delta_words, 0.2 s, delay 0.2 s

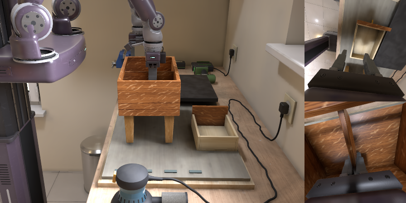R 5 378 1067, 0 100 0, 0 0 100, 12. L -54 380 1391, 1 100 0, 100 -1 2, 52. Base. Camera 589, 0 39 92, 100 -1 0

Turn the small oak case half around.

R down 4 away 1 tipaway 0 close 12 L right 0 B500500500
